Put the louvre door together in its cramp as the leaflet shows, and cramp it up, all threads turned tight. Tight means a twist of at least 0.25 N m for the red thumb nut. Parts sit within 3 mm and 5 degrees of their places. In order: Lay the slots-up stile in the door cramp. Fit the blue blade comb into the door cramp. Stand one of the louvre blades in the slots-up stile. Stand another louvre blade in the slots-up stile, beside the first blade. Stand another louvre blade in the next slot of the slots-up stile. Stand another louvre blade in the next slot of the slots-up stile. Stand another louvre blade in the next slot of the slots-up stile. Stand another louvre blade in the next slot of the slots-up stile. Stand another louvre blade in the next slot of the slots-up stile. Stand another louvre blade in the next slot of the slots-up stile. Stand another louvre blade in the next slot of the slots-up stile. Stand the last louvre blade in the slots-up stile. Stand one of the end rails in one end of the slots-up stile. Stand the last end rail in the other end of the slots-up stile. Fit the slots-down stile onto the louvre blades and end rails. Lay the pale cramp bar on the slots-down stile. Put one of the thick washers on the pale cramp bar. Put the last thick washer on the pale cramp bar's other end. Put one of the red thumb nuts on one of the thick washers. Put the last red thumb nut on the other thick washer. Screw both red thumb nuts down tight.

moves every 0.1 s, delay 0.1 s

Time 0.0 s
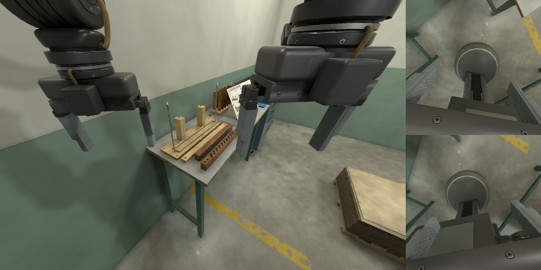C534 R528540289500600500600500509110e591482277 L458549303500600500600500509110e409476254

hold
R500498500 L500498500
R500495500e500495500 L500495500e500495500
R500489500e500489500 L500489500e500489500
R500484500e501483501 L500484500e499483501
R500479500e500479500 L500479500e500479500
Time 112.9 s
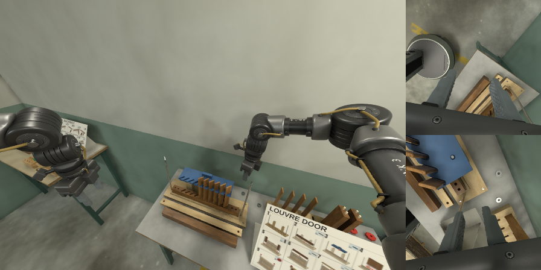C534 R557644357499600501566500575028e600553324 L402622322500600500500500600052e360536281

R572502489499531500500e551501469
R571501489499532499500e548502467
R571500489500533499500e546503464
R572501489500534500500e542505463
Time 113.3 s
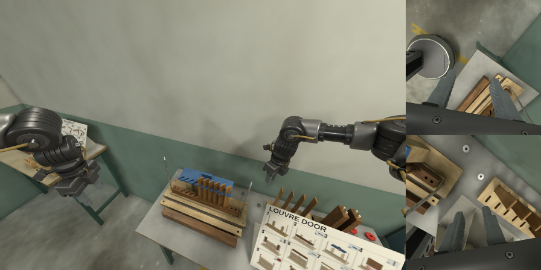C534 R588646352500600500593500536028e625555308 L401622322500600500500500600052e360536281

R573502488500533500500
R572503487500532500500
R572506486500531499500
R570509486500530499500
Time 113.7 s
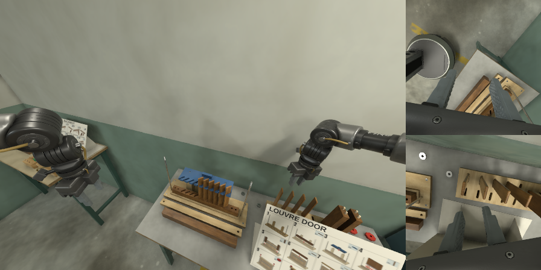C534 R612646347499600501600501499028e636557297 L401622322500600500500500600052e360536281

R565514486500526500500
R556520488500521500500
R541524491500514500500
R522525495500508499500e501507497
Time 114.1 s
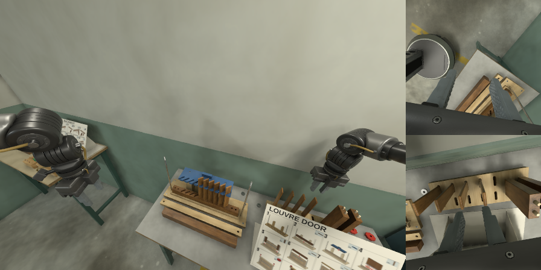C534 R636653342499600500594501466028e644561286 L401622322500600500500500600052e360536281

R507520498
R500511500
hold
hold
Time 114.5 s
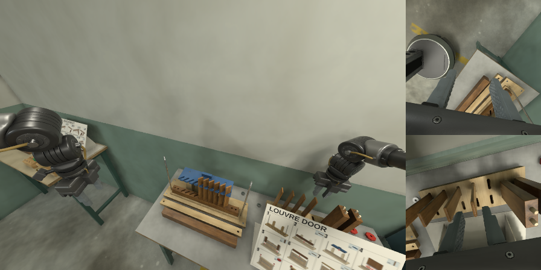C534 R640659341500600500593500462028e644563285 L402622322500600500500500600052e360536281

hold
hold
hold
R500510501
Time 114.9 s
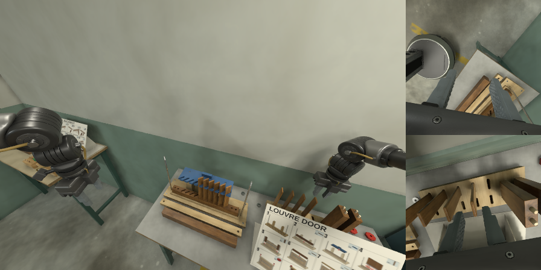C534 R640659341500600501593500462028e644563286 L401622322500600500500500600052e360536281

R500519501499500500500
R500526501
R500525501
R500522500
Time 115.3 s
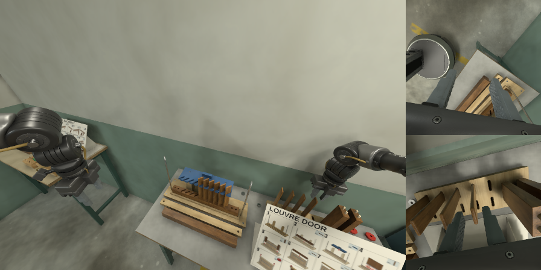C534 R640666341500600500593500462028e643566288 L402622322500600500500500600052e360536281

R500516500
R500508500
hold
hold
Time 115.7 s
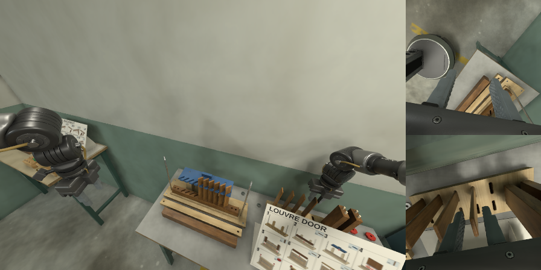C534 R640672341500600500593500462028e641569289 L401622322500600500500500600052e360536281

hold
R500500500
R500500500500500500472
hold
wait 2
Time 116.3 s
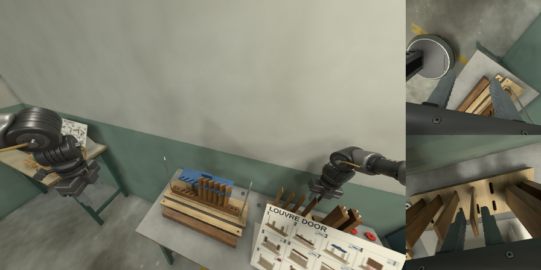C534 R640672341500600500593500462017e642569289 L401622322500600500500500600052e360536281

hold
hold
R500498499
R500489499
R500477500
